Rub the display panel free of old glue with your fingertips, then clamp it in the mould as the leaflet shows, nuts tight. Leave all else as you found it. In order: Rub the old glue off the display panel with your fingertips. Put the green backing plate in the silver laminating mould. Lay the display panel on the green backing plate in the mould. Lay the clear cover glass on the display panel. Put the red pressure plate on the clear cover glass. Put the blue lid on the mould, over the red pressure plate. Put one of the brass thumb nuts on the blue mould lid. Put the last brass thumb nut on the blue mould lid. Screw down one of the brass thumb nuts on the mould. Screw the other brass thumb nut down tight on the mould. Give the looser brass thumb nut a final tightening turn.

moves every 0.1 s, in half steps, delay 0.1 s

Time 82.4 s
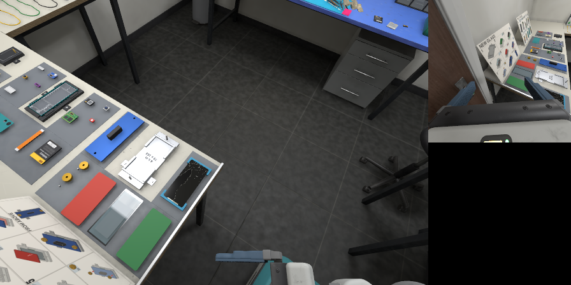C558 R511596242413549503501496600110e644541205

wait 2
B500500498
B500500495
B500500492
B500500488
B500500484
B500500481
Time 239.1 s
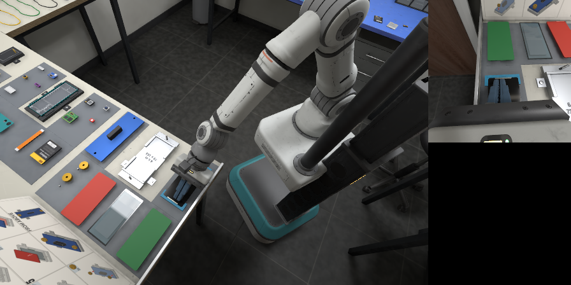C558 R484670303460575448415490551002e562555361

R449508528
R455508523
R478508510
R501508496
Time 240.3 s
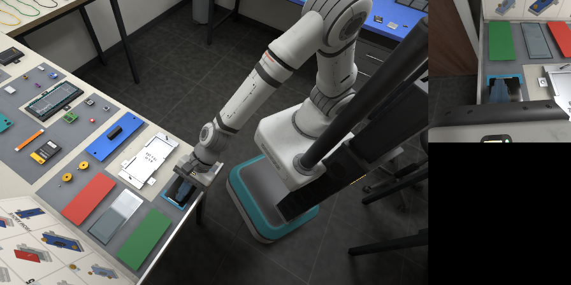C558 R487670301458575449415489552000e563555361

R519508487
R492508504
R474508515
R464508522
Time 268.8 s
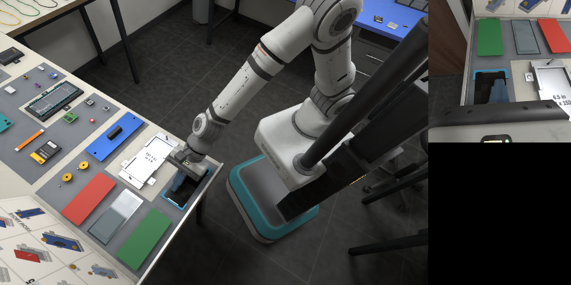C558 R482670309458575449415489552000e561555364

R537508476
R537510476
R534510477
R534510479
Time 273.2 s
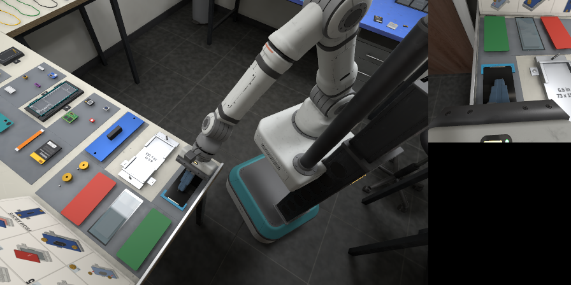C558 R488670310458575449416488552000e565553365

R539510477
R532510479
R511510491
R490510505
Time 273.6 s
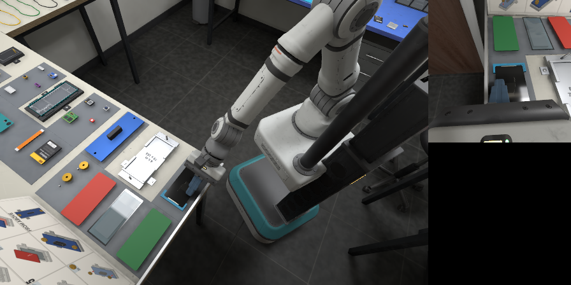C558 R494670306458575449416488552000e568551363

R474508515
R462508521
R459508523
R457508524
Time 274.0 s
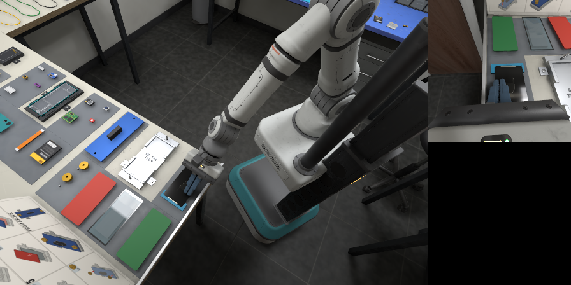C558 R492670308460575448415490551002e566552364

R454508525
R452508525
R452508527
R455508522
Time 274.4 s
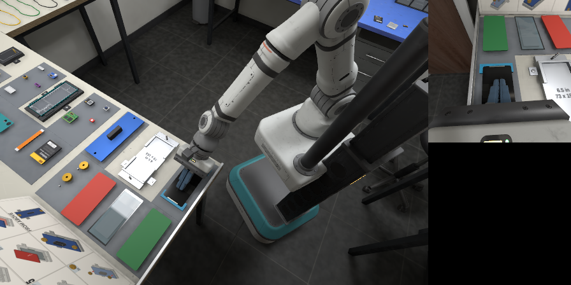C558 R486670312460575447414491551002e562554366

R476508509
R504508495
R519508485
R530508478
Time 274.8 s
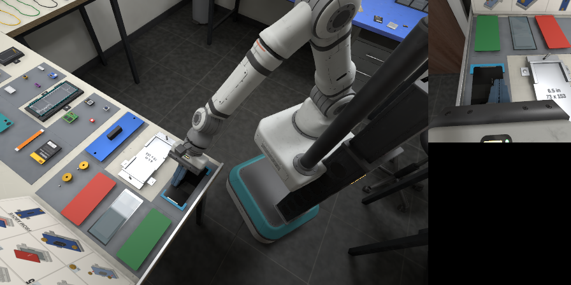C558 R482670314460575448415490552000e561555367

R535508475
R538508474
R537508476
R536508478
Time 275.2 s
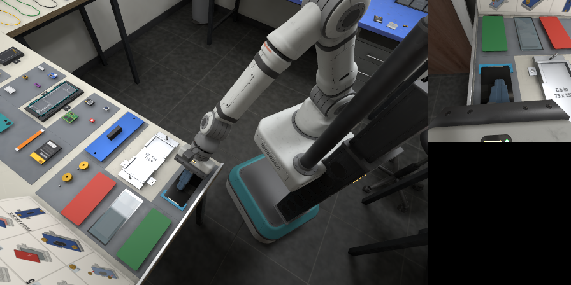C558 R487670311458575449415489552000e564553365

R536508478
R534508477
R524510483
hold
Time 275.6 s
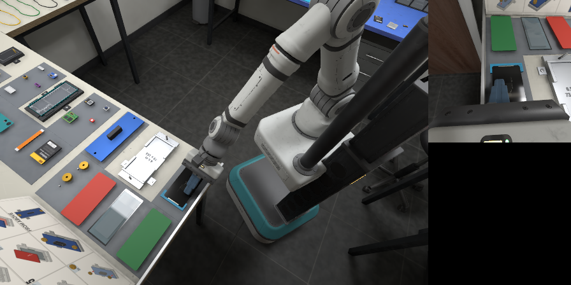C558 R493670307458575449416488552000e567552364

R506508495
hold
hold
R490508505
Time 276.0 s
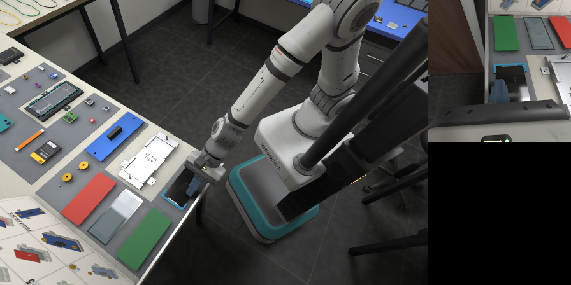C558 R494670306458575449415489552000e568552363

R474508515
R459508525
R453508529
R449508528
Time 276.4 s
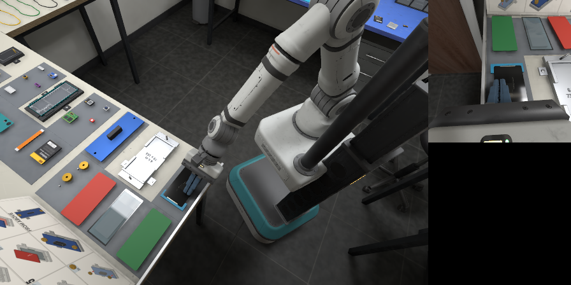C558 R491670308460575448415490551003e565552364

R450508526
R450508526
R455508523
R476508509
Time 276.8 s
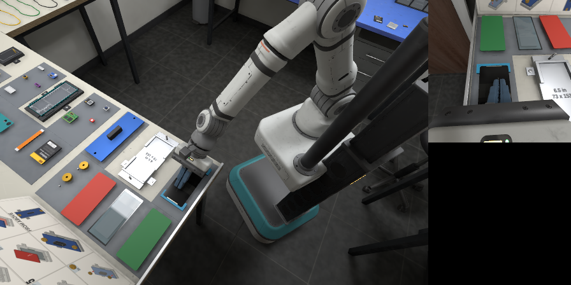C558 R484670313460575448415490551002e561554367

R502508494
R517508485
R530508478
R538508474
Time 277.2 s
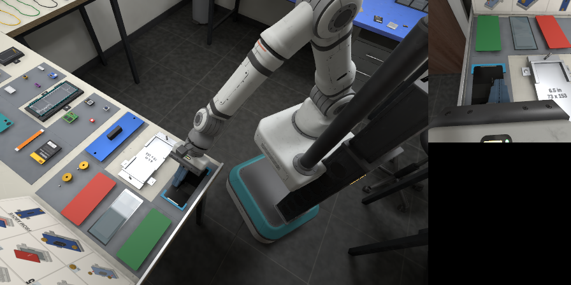C558 R483670314459575448415489552000e561554367

R540508473
R540510473
R539510475
R544510474
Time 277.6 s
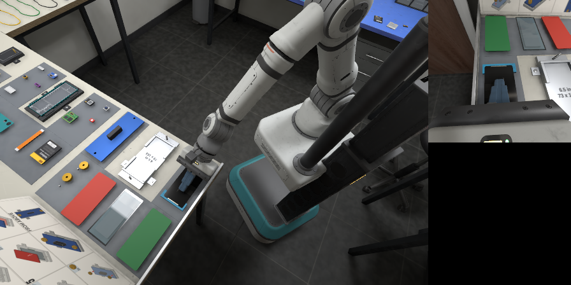C558 R489670310458575449416488552000e565553365

R539510475
R514510488
R491508503
R472508514
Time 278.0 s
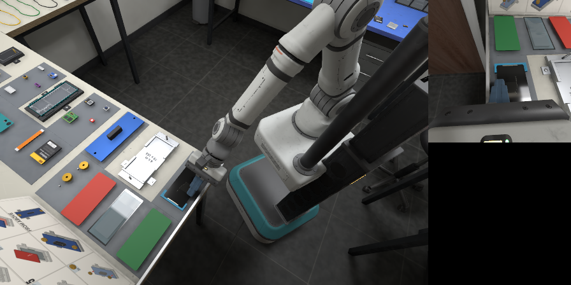C558 R495670306458575449415488552000e568551363

R462508520
R459508523
R454508525
R454508525
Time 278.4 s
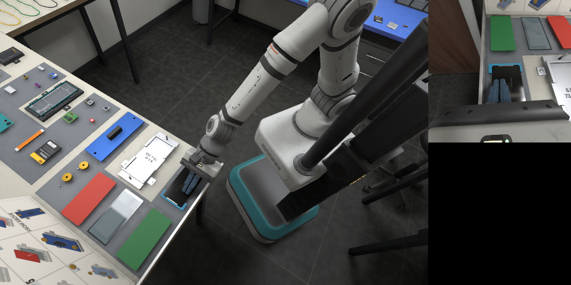C558 R490670309460575447415490551002e565553365

R455508523
R453508523
R458508520
R481508507
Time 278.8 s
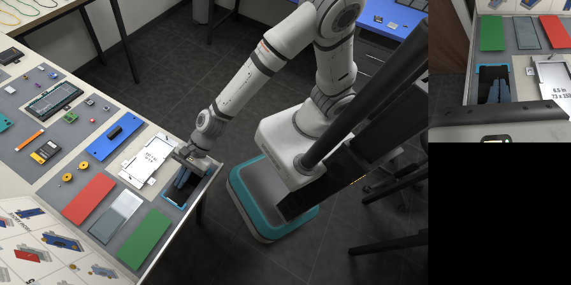C558 R484670313460575447415491551002e561554367

R507508492
R523508480
R535508475
R538508472
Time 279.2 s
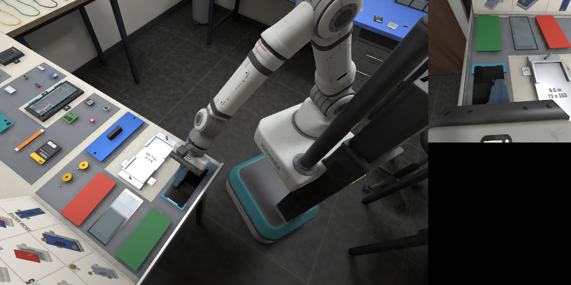C558 R483670313459575448415489552000e562554366

R540508473
R540508473
R539508475
R537508476
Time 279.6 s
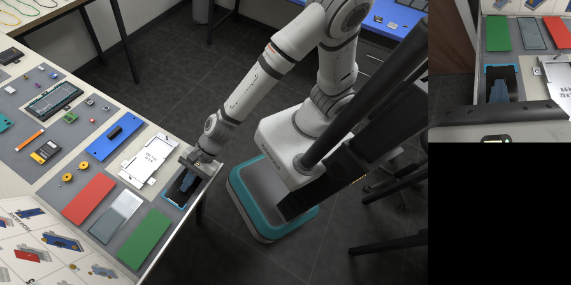C558 R490670309458575449416488552000e565552364

R532510479
R513510492
R492508504
R475508513
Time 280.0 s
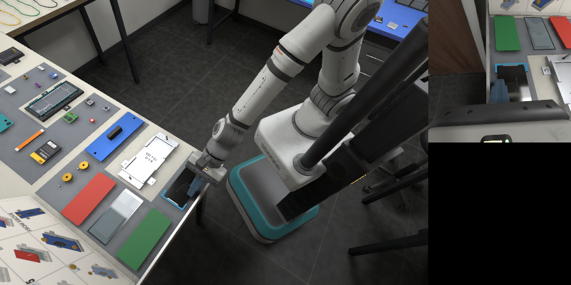C558 R495670306458575449416488552000e568551363

R464508520
R461508523
R456508526
R454508525
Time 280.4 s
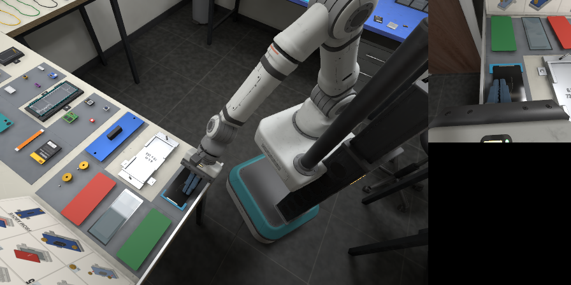C558 R491670308460575448415490551002e565553365

R455508523
R452508525
R452508525
R474508510
